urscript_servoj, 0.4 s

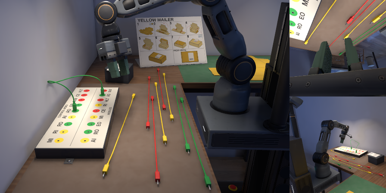R joints -15 22 85 17 82 57, 485 171 180, -23 24 -95, -71 -70 0, 28. Torso joints 437. Base. Camera 373 971 442, 4 -92 -40, -100 -4 0
servoj([-0.2647, 0.3916, 1.4905, 0.2937, 1.4308, 0.9925])
rq_move(180)
set_torso([0.437])
set_base([0.000, 0.000, 0.0000])

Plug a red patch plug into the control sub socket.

servoj([-0.1413, 0.2999, 1.8638, 0.7536, 1.2852, 0.9996])
set_base([0.000, 0.000, -0.0002])
